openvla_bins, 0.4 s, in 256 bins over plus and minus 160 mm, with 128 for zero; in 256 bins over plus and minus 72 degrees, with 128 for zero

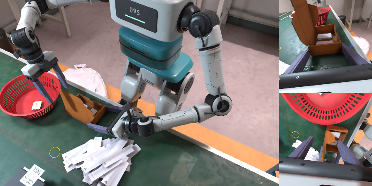R -340 -1 996, 27 75 61, 50 -65 57, 85. L -184 105 1066, -80 -10 59, 50 -65 57, 103. Base. Camera 881, -1 -67 -74

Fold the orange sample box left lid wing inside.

177 138 98 139 114 140 123 128 128 128 128 128 128 195 128 128 128
